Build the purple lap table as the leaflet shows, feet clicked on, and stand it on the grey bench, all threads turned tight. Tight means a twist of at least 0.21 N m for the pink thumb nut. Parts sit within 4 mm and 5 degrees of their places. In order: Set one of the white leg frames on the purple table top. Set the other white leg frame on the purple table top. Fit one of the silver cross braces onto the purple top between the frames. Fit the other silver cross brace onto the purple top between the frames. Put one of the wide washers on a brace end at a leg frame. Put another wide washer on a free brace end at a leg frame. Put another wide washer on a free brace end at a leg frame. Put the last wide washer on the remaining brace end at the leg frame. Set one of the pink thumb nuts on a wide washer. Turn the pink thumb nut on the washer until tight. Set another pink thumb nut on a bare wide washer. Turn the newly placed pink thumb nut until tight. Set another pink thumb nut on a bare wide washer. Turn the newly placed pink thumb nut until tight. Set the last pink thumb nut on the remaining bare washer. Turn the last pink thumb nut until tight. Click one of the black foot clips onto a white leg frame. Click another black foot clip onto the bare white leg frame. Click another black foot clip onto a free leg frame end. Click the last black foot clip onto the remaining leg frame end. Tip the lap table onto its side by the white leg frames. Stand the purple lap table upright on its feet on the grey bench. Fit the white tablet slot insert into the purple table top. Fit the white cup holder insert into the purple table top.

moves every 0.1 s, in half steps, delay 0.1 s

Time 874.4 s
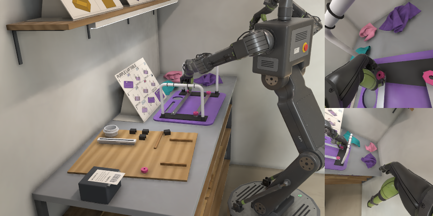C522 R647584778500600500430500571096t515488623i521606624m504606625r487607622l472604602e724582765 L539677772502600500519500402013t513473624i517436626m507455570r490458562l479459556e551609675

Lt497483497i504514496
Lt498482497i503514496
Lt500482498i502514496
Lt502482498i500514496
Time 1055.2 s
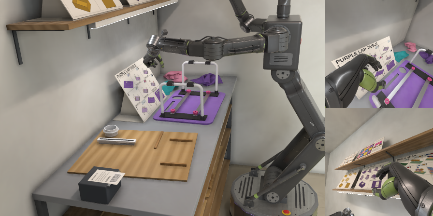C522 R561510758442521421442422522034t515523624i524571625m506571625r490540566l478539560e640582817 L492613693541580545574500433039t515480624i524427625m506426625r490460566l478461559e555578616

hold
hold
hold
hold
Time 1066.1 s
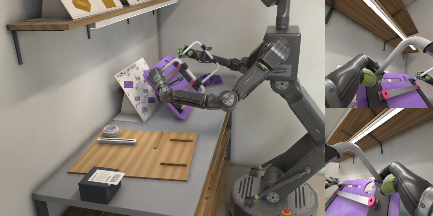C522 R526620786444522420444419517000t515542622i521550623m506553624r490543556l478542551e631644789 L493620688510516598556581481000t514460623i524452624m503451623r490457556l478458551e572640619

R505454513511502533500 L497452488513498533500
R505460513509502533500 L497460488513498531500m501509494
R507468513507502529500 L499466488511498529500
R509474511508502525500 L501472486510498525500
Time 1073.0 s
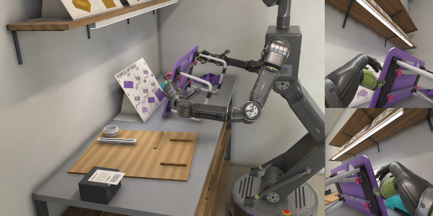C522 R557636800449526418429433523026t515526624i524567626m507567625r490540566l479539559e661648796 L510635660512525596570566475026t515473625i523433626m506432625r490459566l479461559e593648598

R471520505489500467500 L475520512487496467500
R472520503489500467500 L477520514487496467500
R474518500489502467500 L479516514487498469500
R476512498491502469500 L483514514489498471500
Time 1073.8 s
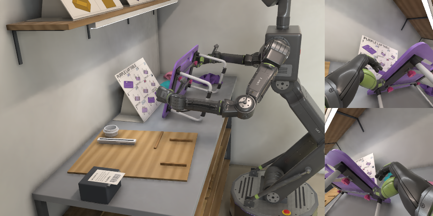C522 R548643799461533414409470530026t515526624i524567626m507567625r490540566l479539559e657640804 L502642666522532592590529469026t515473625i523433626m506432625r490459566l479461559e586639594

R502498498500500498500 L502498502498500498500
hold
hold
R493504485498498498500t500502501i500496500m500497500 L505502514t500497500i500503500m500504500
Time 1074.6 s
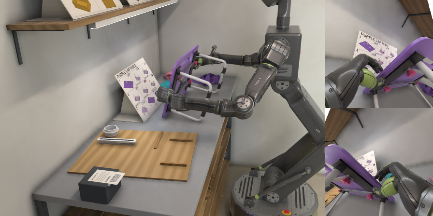C522 R544645793463533413408473529017t515530624i523562625m506563625r490540566l479539559e655641802 L504644673523531592591527468015t515467624i523438625m506437625r490459566l479461559e585641597

R497502486i500501500m500501500 L505502513l500500501
Rr500500501 L502500504t499506502m500498501r500500501
Lt500502501
Rt500499500 L502498500l500500499
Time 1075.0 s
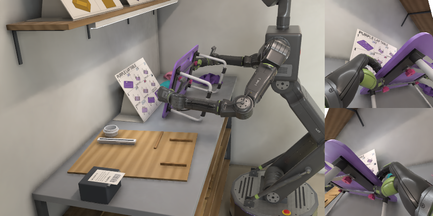C522 R544646791462533414408473529018t515530625i523563625m506564625r490540566l478539560e655642802 L504645675523531592591527468019t515470624i523436625m506436625r490460566l479461560e585641597

hold
Rt500506499i500497500m500495500 Lt500494500i500504500m500505500
Rt500506500 Lt500495500
Ri500496500m500495500 Lt500495500i500505500m500505500
Rt500504500i500496500m500495500 Lt500495500i500505500m500505500
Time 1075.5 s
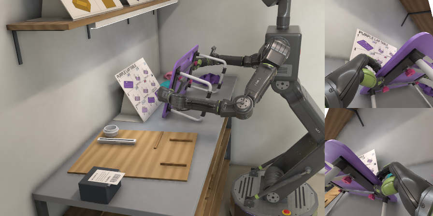C522 R544646791462533414408473529010t515535624i523560625m506559625r490540566l478539560e655642802 L504645675523531592591527468010t515466625i523440625m506441625r490460566l479461559e585641597

Rt500499500m500495500 Lt500497500i500505500m500505500
Rt500499500i500496500m500495500 Lt500501500i500505500m500505500
Ri500496501m500500499 Lm500500499
Ri500496500m500501499 Lt502482494i499507497m499507496r500500498l500500499
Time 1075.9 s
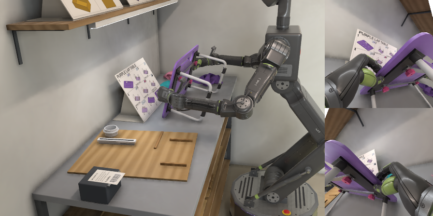C522 R544646791462533414408473530007t515534625i524556626m507556626r490540566l478539560e655642802 L504645675523531592591527468007t515466625i524444626m507444626r490460566l479461559e585641597

Rt500502500i500498500m500499500 Lt504466485i497513494m499514492r500500497l501500497
Rt502517495i499493497m499491497r500500499l501500498 Lt506457476i496518490m498519489
Rt504531486i497486493m498484492r500500497l501500497 Lt505460477r500500497l501499497
Rt506540477i495480489m498480488 Li496519491r500500497l501500498
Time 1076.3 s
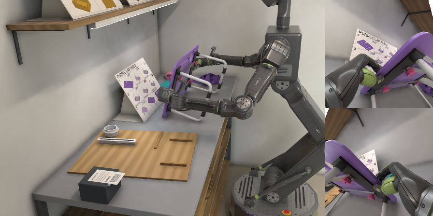C522 R544646791462533414408473529004t515536624i524555625m505555625r490540565l479539558e655642802 L504645675523532592591527468003t515462624i524445625m508445625r490460563l479461556e585641597

Ri495481490r500500497l501500497 Lt505461478m497519489l500500498
Rm501480489r500500497 Lr500500497l500500498
Rt505539479i493481491m499481489l500500498
Rr500500497l500500498 L502496498500500500500r500500497l500499498
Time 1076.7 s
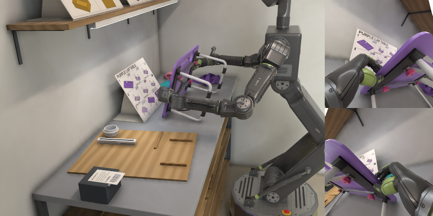C522 R544646791462534414408473530002t516537624i527554625m507554625r490540561l479539555e655642802 L504645675523532592591527468003t515463624i525445625m507445625r491460560l479460554e585641597

R502496498
R502496498t504539478r500500497l500501498
R502488498501500506500 L502488498501500506500r499499499l500499499
R502478500505500511500 L502478498505500511500
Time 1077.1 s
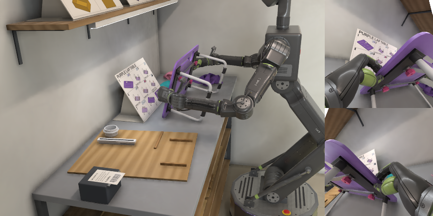C522 R544646791462534414409472529002t515537624i525554625m507554625r490540558l479540553e655642801 L504645675522532592590528468003t515463624i525445625m506445625r490460558l479459552e586642597

R504462500506500517500i495481490r500501498l500501498 L502460498508500517500
R504446498506498525500e496500498 L504446498508500523500m498518490r500499499l500499499
R506440499507498529500 L506440497509500529500
R506442501511500531500t507539478r499501499l500501499 L506442497513500531500
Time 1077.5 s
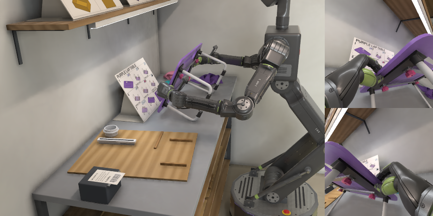C522 R544637791457531415414456527002t513536624i522553624m507554625r491541557l478541551e655643801 L504636675517530594585545470002t514463624i525446625m507445625r490459557l478458551e586643599

R506454501511500533500 L504452498513500531500t508460477r500498499
R506464501509500531500 L502462498511500531500
R504470502509500531500t509540478i498484492r500502500 L504468498513500531500
R504474500509500533500 L504470498513500531500
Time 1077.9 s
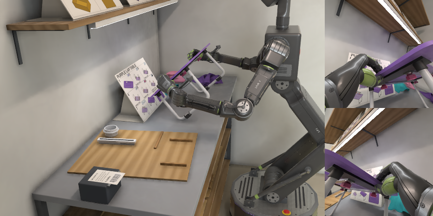C522 R544629791450527418428434522002t512535624i522551624m507554625r490542556l478542551e652647796 L504628675510524597571566476002t513464624i525448624m508445625r490457556l478458551e587648605

R506476501511500533500 L504476496511500531500
R506478499511500531500i495489494 L504478496511500533500t511458477i496513493m497519489
R506482499511500531500t512542477i495491496 L504484496511500531500e487506533
R506488501509498531500 L504488496511502531500e485502531
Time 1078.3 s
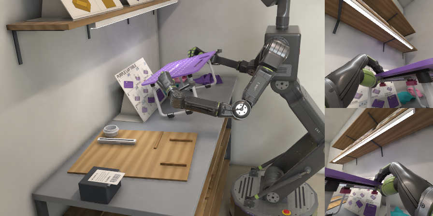C522 R544626791444520420447417517002t510534624i522549623m507554625r490543556l478542551e646650791 L504625675504518598553583483002t511465624i527451623m507445625r490457556l478458551e585650612

R506492501509498531500 L504492496511502531500t513457476e483498533
R504496500511500529500 L504496498511500529500e483498533
R504504498510500527500t512542477i498488494 L504504498510500527500
R504510498508500523500 L506510499508500523500
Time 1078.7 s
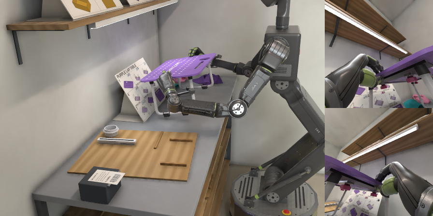C522 R544626791440512421468406510002t512534624i523550624m507553625r490543556l478542551e639651787 L504626675501510599533594490002t513466625i527451623m506446625r490457556l478458551e583651619

R504512498506500519500 L504510496506500519500
R504508498505498514500 L504508498504502516500t513456475i493512493
R504504498505498513500 L504506498505502513500
R504500498505500511500t512543476 L504502498505500511500
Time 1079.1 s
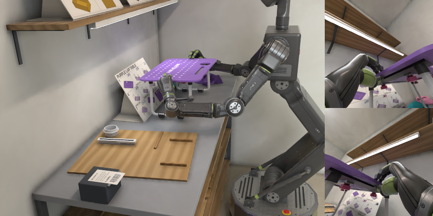C522 R544630792440508421479402506002t513534625i526549623m507553624r490543556l478542551e635649786 L504629675500506600521598494002t514466625i527450623m506446625r490457556l478458551e580650623

R504500496503500508500 L504498498503500508500i492514493m498517490
R506498497503500508500 L506496499503500506500
R508496497503500508500 L510496497503500508500
R514498495503500508500i493487493 L514498495503500508500
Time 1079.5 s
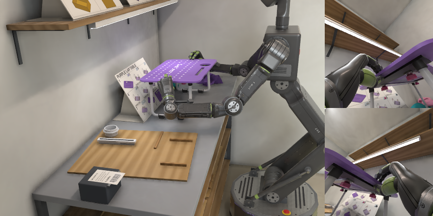C522 R544631791439506421486401504002t514534625i527550624m507552624r490543556l478542551e633649785 L505630675500504600514599496003t514465625i524449624m507447625r490457556l478458551e579649624

R523500490503500512500 L523500492505500511500
R531504489505500514500 L533504491505500514500
R531506489505500514500 L533504491505500514500
R527508488503500512500 L527502492505500513500t512456475i495515492m498516491
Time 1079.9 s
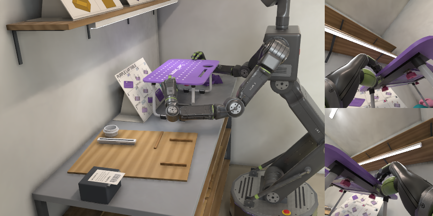C522 R550631790439502421496400501002t516535624i527551624m507553625r490543556l478542551e635651784 L510631673499501600505600499003t515466625i524448624m507447624r490457556l478458551e582652624

R519508492503500506500t510543475i492484491e508502501 L516500496503500508500
R513508493502498502500 L510500499502500504500
Lt511455474i494517491
R504504498500500500500
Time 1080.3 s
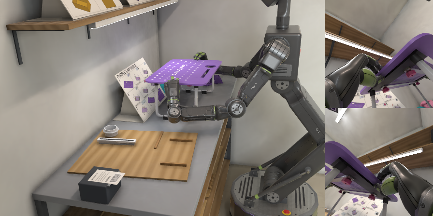C522 R552632789439500421500400500002t515537624i522554625m507554625r490543556l478542551e637651783 L512632672499499600500600501003t516465625i525447624m504447625r490457556l478458551e583652624

L506498501500500500500
Lt511457475i499516493m501516490
R504506498t508532485i498486494m498485492 L504500500t509466483i500512494m501513492
Rt503512496i499495498m499495497 Lt503488496i499504498m501505498
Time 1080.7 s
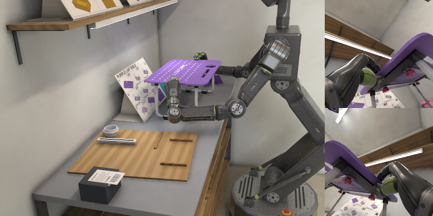C522 R552632789439499421501400500002t515537624i522554625m507554625r490543556l478542551e636651783 L512632672499498600500600502003t517464625i525447625m505446625r490457556l478458551e583652624

R506506501t500499500i500501500m499501500 L504500498t498501500i496499500m499499500
R508506503t499497500i500503500m499503500 L503500494t499504500i498498500m498498500
R509504507t500495500i500504500m500504500 L503500490t499505500i499496500m499496500
R520504522t500487500i500514500m500514499r500498503l500498504 L503498470t500515499i500483500m499483499r500502504l501502502
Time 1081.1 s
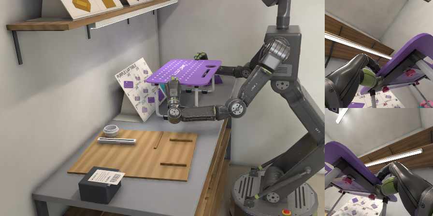C522 R553633790439500421500400500010t515534624i523559625m507559626r490543556l478542551e637651784 L513632671499498600500600502009t515468625i520443625m504443625r490457556l478458551e583652624

R531500535t500490500i500515499m499514498r500499503l500499503 L502498452t500512499i502482500m501484499r500501503l500501503
R538494542504502496500i501510499m499510499r500498506l501498506 L503498442498496500500t500507500i502489501m501489500r500502507l501502506
R543486538507504495500i501502500m499502500r500499503 L506496440496490500500i502498500m502497500r500500504l500501503e514500459
R542474528511510489500i501498501m500498501l500500503 L508494440492482499500r500500504l501502503e533508451
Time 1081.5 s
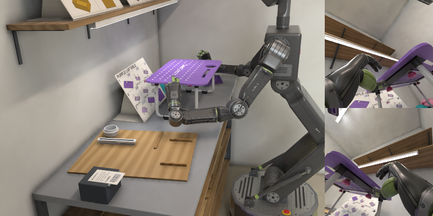C522 R561632798437503422498400497032t515524624i523572625m506572625r490541562l479539556e642650788 L513632659495500600501600500036t515479624i522428625m505428625r490459562l479460556e585652617

R539464514516516483500r500500502l500500502 L509494443488476497500i501501500m501500500r500500502l500501503
R538456504520518482500 L513490449484472495500r500500502
R536454497522520480500i500499500r500500502l501499502e584496522 L512490455483470492500r500500502
R535452495520520478500r500500502e586486526 L510492459481470490500
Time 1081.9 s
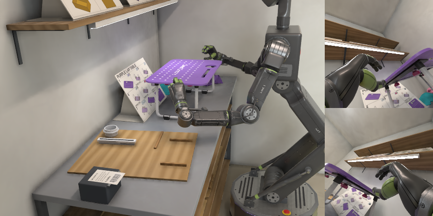C522 R568624800429524433482403484031t515524624i524570625m506569625r490541564l478539558e660652792 L514631648475512596506599489035t515478625i523429625m506428625r490459565l478461559e597655606

R533452495518520478500r500500502 L508492461481470490500r500501501
R531452495518520478500 L508492463479472488500
R531452493518520476500r500499501 L508490463479472488500r500501501
R531452493516520475500 L509490465479472488500
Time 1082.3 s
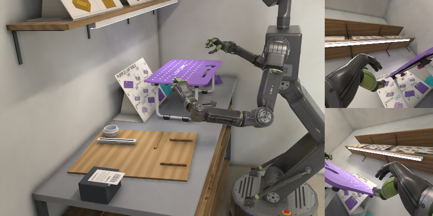C522 R575615800427546450461411475030t515524624i524569625m506569625r490541565l479539559e676645799 L515630639457531585519595476035t515478625i523429625m506428625r490460566l478461559e609655596

R531452493516520475500 L509492465479472488500
R529452493515520473500 L507492465479472488500
R529454491513520473500 L507492465479472488500e545464444
R527454490513520473500 L507492465481472488500e546456442
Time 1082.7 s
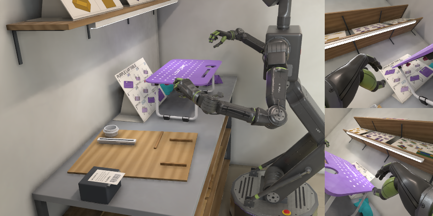C522 R582606800432566468440424473030t515524624i524569625m506569625r490540566l479539559e690630807 L516630630444548567535587466035t515478625i523429625m506428625r490460566l478461559e620649585

R525454490513518471500 L506494462481470490500
R525456492511518473500 L506494460483468490500
R523460494508518475500 L506494462485468493500
R518466496506516478500 L505494464486470495500
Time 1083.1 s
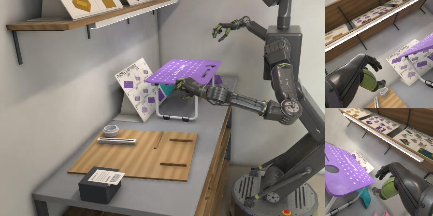C522 R588597799443581484423441477030t515524624i524569625m506569625r490540566l479539559e695615812 L517629620435561545550579465035t515478625i523429625m506428625r490460566l478461559e630637573

R514472497504514482500 L505494466490470497500e531418451
R510480497503510486500 L505496472494474497500e525438466
R508486499501506490500 L504494478496480500500
R504490500501504492500 L502494478498480500500
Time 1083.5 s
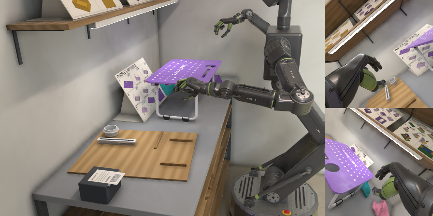C522 R591593798451587490415450482030t515524624i524569625m506569625r490540566l479539559e694608814 L519628613429564528557577471035t515478625i523429625m506428625r490460566l478461559e635626567

R502492500501502494500 L500496476498478500500
R502492500500502496500 L501498470498476500500
R502494500500502498500 L503498466500472500500
L503496468502470500500
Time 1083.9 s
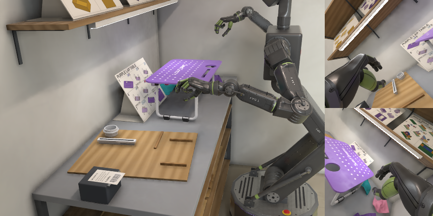C522 R592591798454588492413453484030t515524624i524569625m506569625r490540566l479539559e693606815 L519628606425564514562576482035t515478625i523429625m506428625r490460566l478461559e637643578

L503496470504472500500
R498500500500500498500 L502496474504476498500
L502498476502478498500
L500498476502480498500
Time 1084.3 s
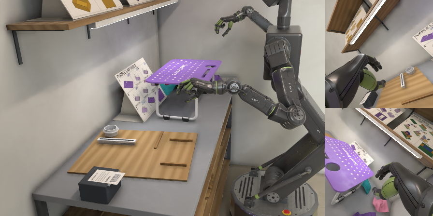C522 R592592798455589492413454484030t515524624i524569625m506569625r490540566l479539559e693606815 L520627600424565501565576497035t515478625i523429625m506428625r490460566l478461559e636653589

R500498500 L500496478504478496500
L502496478505476494500
L502496480503474494500
L499496490503474492500
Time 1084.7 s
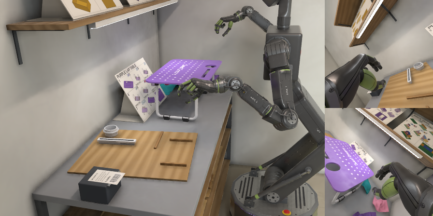C522 R592591798455589492413454484030t515524624i524569625m506569625r490540566l479539559e693606815 L521627595427567490567574511035t515478625i523429625m506428625r490460566l478461559e630659597

L496498504503474490500
L496500518503482492500
L497500528500490496500
L498500526
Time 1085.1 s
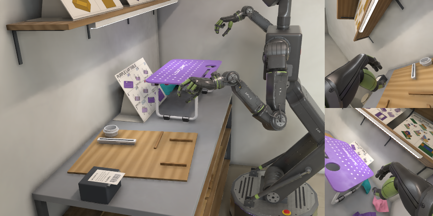C522 R592591799455589492413454484030t515524624i524569625m506569625r490540566l479539559e693606815 L520627598433571481568570522035t515478625i523429625m506428625r490460566l478461559e622663606

L496500518
L497502508
hold
L500500498
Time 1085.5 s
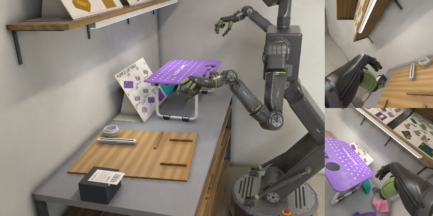C522 R592591799455589492413454484030t515524624i524569625m506569625r490540566l479539559e693606815 L520627600433571481568570522035t515478625i523429625m506428625r490460566l478461559e621664608

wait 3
R498500498
L498502498
R498500498
hold
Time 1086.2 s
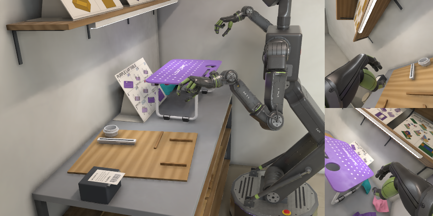C522 R592592799455589492413454484030t515524624i524569625m506569625r490540566l479539559e693606815 L520627600433572481568570522035t515478625i523429625m506428625r490460566l478461559e621664608

hold
hold
B499503496
B496508486
B494515474
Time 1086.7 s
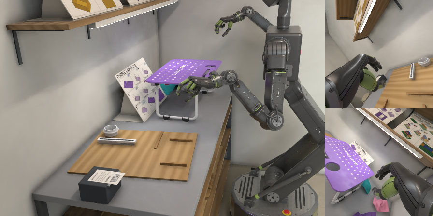C522 R592592799455589492413454485030t515524624i524569625m506569625r490540566l479539559e696606813 L519627601433571481568570521035t515478625i523429625m506428625r490460566l478461559e620664607

B492521463
B489527454
B487533445
B487538437
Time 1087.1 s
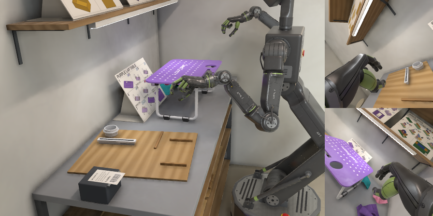C522 R607592795454589498411454495030t515524624i524569625m506569625r490540566l479539559e713605794 L510627607431572490571570512035t515478625i523429625m506428625r490460566l478461559e610664600

B486541431
R496498498 B485543427
B484544425
L498500500 B484544424
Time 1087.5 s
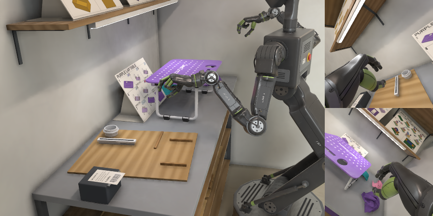C522 R631592783455589508412454515030t515524624i524569625m506569625r490540566l479539559e735605759 L496627622430571505571570497035t515478625i523429625m506428625r490460566l478461559e591664593

B485544425
B485543427
B486540432
B487536439
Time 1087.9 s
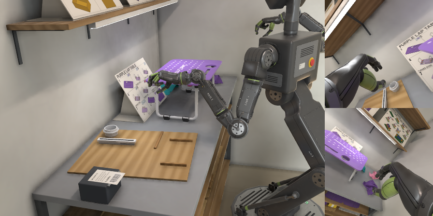C522 R653592766458589518418454534030t515524624i524569625m506569625r490540566l479539559e749606720 L485627640433571521569570481035t515478625i523429625m506428625r490460566l478461559e571664591

B489532446
B490526455
B492520465
B494514476
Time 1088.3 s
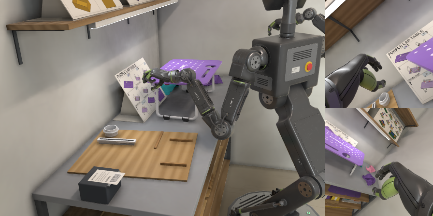C522 R665591752461589525424454546030t515524624i524569625m506569625r490540566l479539559e752606694 L479628653437572531565570470035t515478625i523429625m506428625r490460566l478461559e559664591

B497507487
hold
hold
hold
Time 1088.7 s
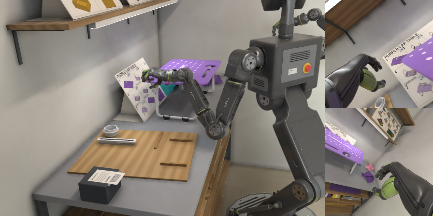C522 R668592749462589526426454549030t515524624i524569625m506569625r490540566l479539559e753605690 L478627657439572533564570468035t515478625i523429625m506428625r490460566l478461559e557664591

hold
hold
L486504483500498500500t500502500i500498500m500498500
L475510468498494498500
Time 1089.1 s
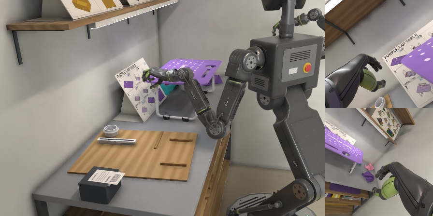C522 R668592749462589526426454549030t515524624i524569625m506569625r490540566l479539559e753605690 L478627657438571533564570468035t515478625i523429625m506428625r490460566l478461559e557663591

L466516459497486494500t500501500
L460522454497476490500
L462522458495468487500
L467522465495466487500
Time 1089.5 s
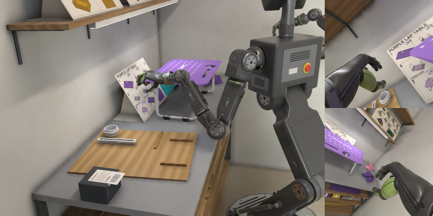C522 R668592749462589526426454549030t515524624i524569625m506569625r490540566l479539559e753605690 L471632647439576523572565476038t515480625i523427625m506426625r490460566l478461559e556664593

L473522471495466487500
L474522474497466486500
L474520474499464486500
L474520474499464486500
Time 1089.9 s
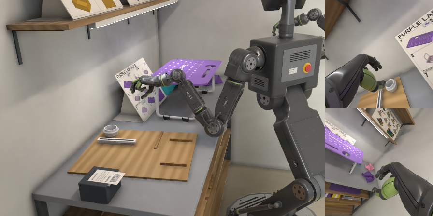C522 R668592749462589526426454549030t515524624i524569625m506569625r490540566l479539559e753605690 L465637640444582506582557495038t515479625i523427625m506426625r490460566l478461559e554664603

L474520474499466486500e478490538
L474520476499466486500e477488534
L474520474501466486500
L476520474503466486500
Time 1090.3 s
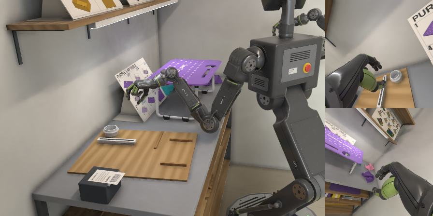C522 R668592749462589526426454549030t515524624i524569625m506569625r490540566l479539559e753605690 L460642634454588492587547517038t515479625i523427625m506426625r490460566l478461559e550662612

L476520474505466486500
L476520474505466486500
L475520472505466486500
L475520472505466486500
